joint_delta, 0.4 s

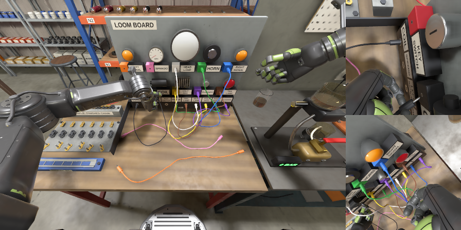R joints 73 66 -38 95 -70 89 -73, 476 -264 350, 4 96 -27, 50 -25 -83, 11, tips 17 28 106, 18 65 108, 6 43 75, -10 41 66, -22 39 60. L joints 85 31 -92 93 -121 68 6, 614 73 112, 64 -59 -49, 0 -64 77, 1, tips 19 -34 107, 20 -56 108, 7 -45 62, -11 -43 56, -22 -42 51. Torso joints 433. Base. Head 0 47. Camera 103 -2 541, 68 0 -73, 0 -100 0

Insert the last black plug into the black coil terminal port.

R500500500500500500500501t500500500i500500500m500501500r500500499l500500499 L504507502509503505500499t500493497i501508495m500500500r500500500l500500500 B500500500 E501500
